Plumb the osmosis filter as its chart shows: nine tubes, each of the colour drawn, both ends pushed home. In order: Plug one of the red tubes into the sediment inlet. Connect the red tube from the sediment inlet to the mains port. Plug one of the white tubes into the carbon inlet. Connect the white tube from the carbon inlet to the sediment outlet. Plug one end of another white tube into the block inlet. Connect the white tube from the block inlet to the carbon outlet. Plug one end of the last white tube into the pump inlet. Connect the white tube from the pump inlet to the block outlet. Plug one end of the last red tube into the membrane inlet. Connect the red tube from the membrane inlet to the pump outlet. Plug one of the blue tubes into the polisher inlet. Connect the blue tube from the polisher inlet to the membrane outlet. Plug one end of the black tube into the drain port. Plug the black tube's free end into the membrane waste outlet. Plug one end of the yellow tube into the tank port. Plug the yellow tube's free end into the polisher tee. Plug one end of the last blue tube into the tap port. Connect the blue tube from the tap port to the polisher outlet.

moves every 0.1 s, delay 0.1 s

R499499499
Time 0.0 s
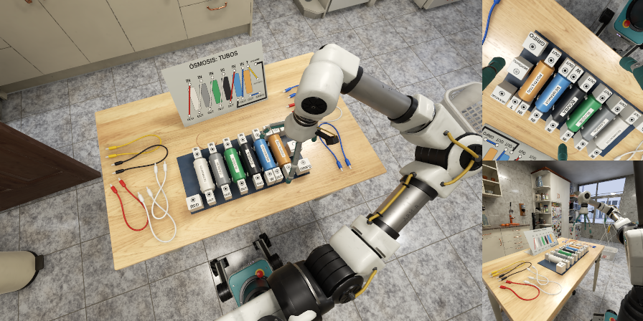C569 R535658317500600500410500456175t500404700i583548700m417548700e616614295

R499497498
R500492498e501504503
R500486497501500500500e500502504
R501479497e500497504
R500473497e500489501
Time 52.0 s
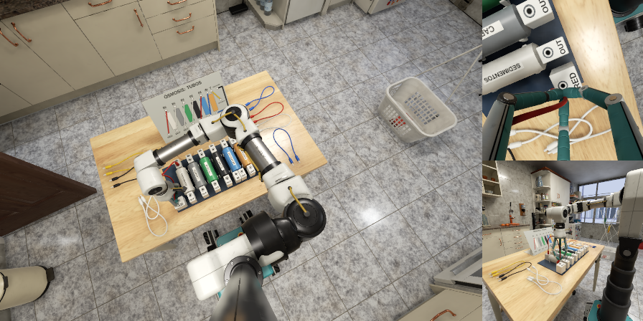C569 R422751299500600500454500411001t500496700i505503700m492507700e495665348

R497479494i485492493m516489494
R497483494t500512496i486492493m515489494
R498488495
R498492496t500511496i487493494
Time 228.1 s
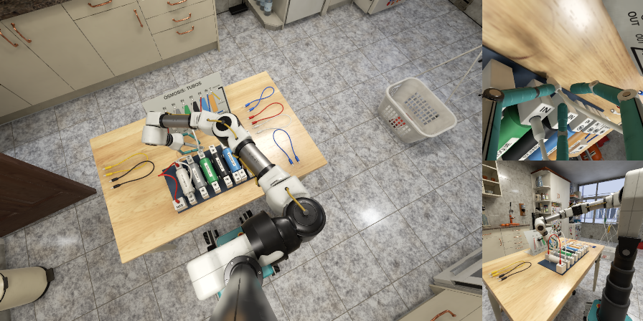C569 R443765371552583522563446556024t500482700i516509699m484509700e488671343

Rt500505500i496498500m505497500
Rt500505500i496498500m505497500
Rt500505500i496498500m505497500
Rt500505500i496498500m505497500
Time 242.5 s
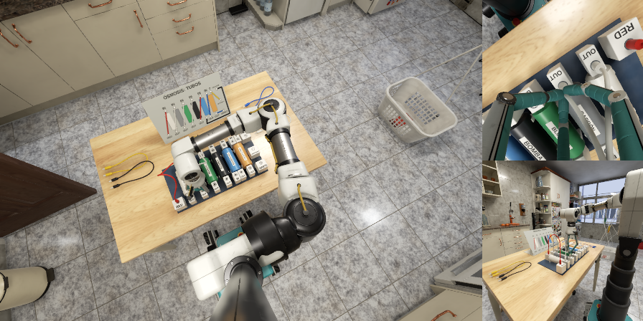C569 R450753312499600500421500561000t500497698i509502699m496504699e526669358

Rt500522491i469486486m530481485
R500505498t500523490i468485484m531480483
R499500498t500524490i466484484m532480483
R499495498t500525489i465483483m533479482
R499495499t500526488i464483481m535478480
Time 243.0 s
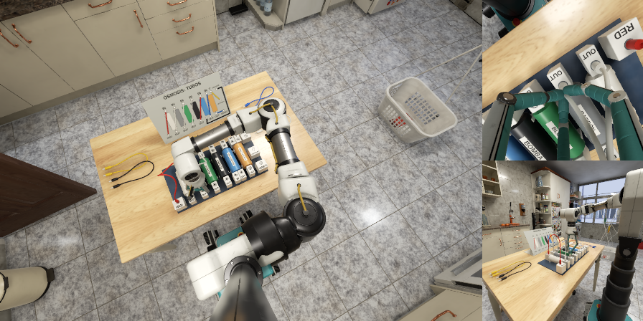C569 R451753312499600500421500561000t500497698i509502699m496504700e526669358

Rt500528487i463482480m536478479
R500503498i462482479m537477478
R500506498t500530486i460481478m538477477
R500504498t500527488i463483481m535478480
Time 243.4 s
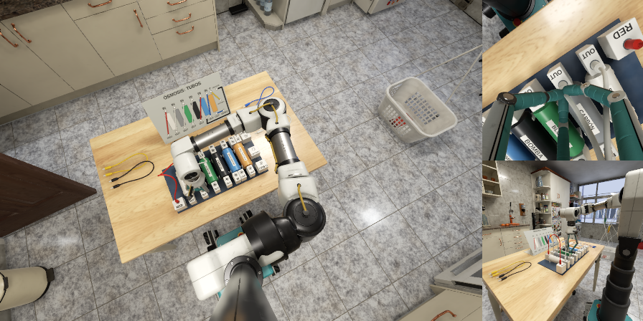C569 R451752312499600500421500561000t500497699i509501699m496504700e526669358

R500501499t500528487i462482480m536477479
R500500499t500519491i471487486m527483485
Rt500503497i489497495m508494495
Rt500491500i501504499m494502499
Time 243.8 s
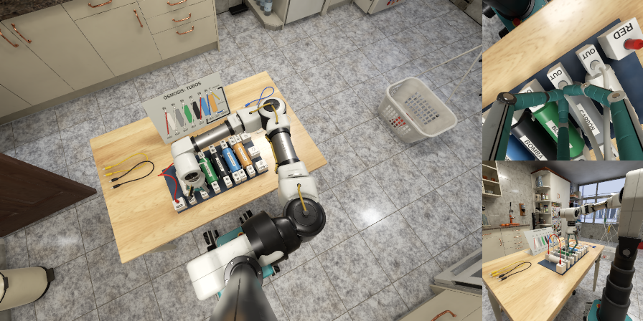C569 R451752312499600500421500561000t500496698i509501699m496504700e526669358

Rt500490501i503506500m492503500
Rt500489502i502507501m491504501
R499498499t500495501i503507501m494503501
R499491498t500493500i507505500m493504500
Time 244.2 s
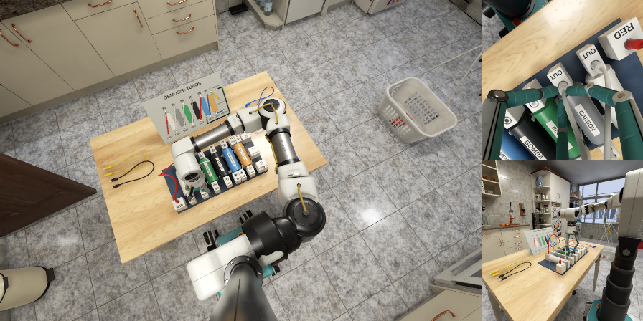C569 R451753312499600500421500561016t500485699i512508699m487507700e526669358

R499482498t500491500i509505500m491505500
R500472499i509504500m493504500e503482503
R500464499i505502500
R500457499i501500500
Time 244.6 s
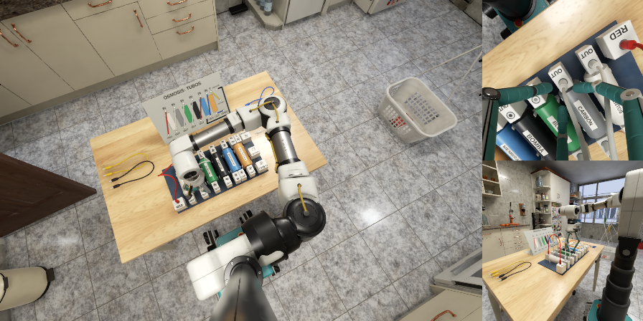C569 R451747312499600500421500561035t500476700i521512699m479512700e526667358

R499452499
R500447500500501500500
R500443501500503500500
R501443503500508499500
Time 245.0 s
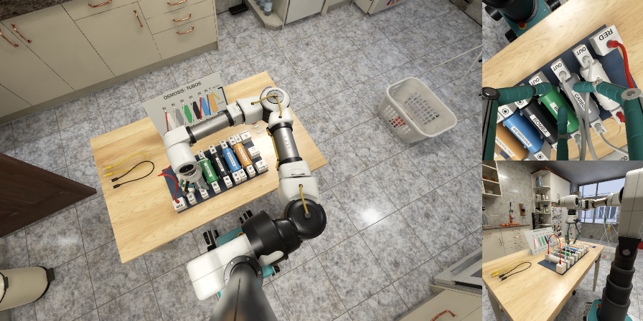C569 R451731312499600500421499561035t500476700i521512699m479512700e526658359

R502446506500515499500
R503454511500524499500
R504463516500531500500
R506473520500536500500
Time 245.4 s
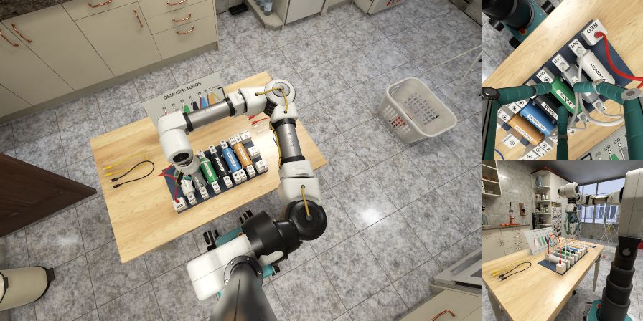C569 R452714315500600500434500575035t500476700i521512699m479512700e528648360

R507479523500539500500
R508484525500541499500
R508487526500542499500
R508490527500542500500e523491500
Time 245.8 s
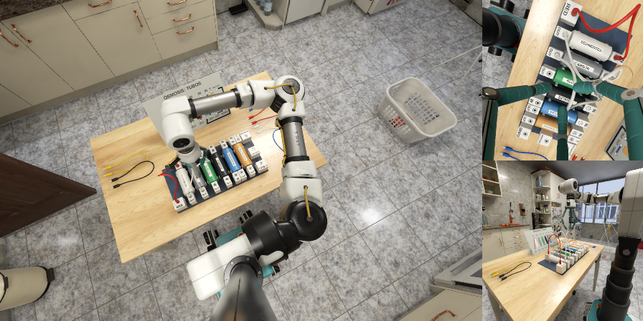C569 R455707323500600500474500596035t500476700i521512699m479512700e534644360

R508492528500541500500e524491499
R508494529500541500500
R509495529500541499500
R509496530501542499500
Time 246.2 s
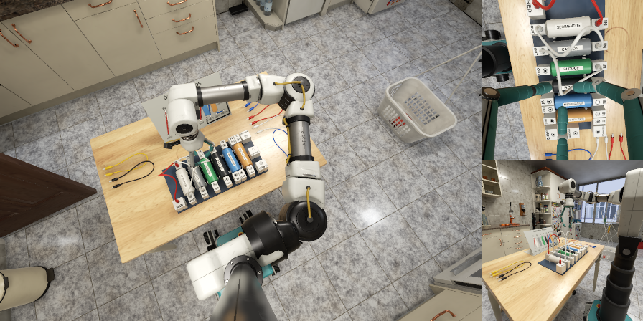C569 R457705333499600499522501598035t500476700i521512699m479512700e541642360

R509496529501541500500
R508498527501538500500
R507498524500533500500
R505499518500525500500
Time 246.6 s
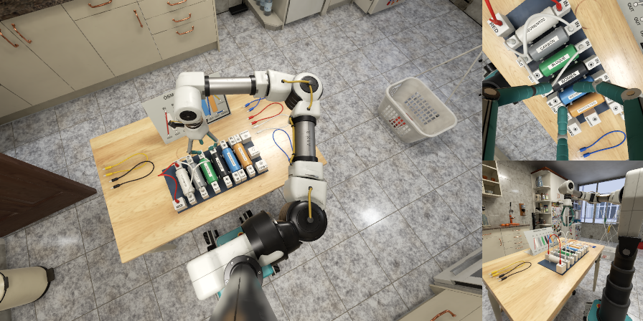C569 R461704344500600499567501574035t500476700i521512699m479512700e547641359

R503499512500517500500
R501499506501509500500
hold
hold
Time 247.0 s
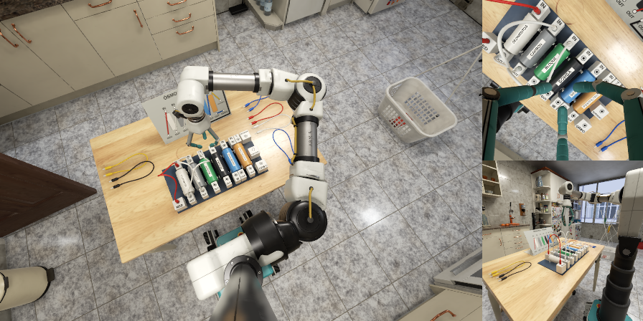C569 R462704348499600500577501564035t500476700i521512699m479512700e549641359

hold
hold
hold
hold
R499499497
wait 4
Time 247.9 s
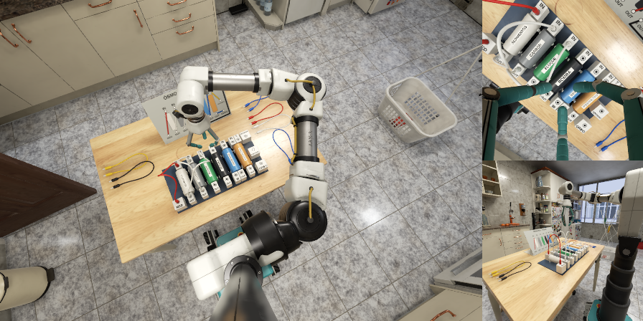C569 R461704347500600500577500563035t500476700i521512699m479512700e549641359

B500496500
B500487500
B500473500
B500459500
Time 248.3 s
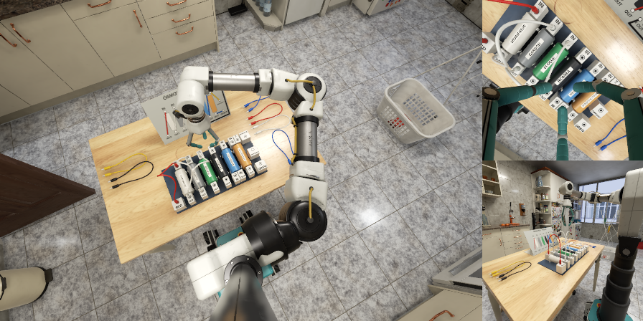C569 R463704348500600500577500563035t500476700i521512699m479512700e551641360

B500447500
B501440500
B501438500
B501440501
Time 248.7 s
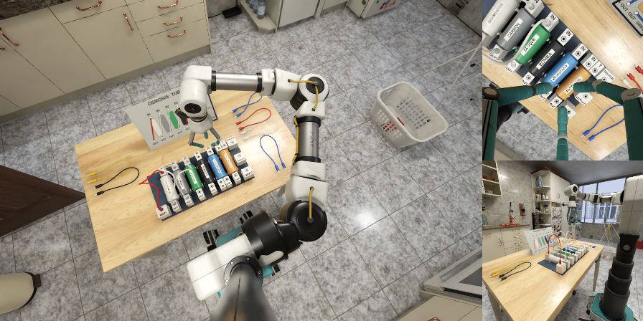C569 R464704349500600500577500563035t500476700i521512699m479512700e551641358

B500445501
B500454500
B500464500
B500477500
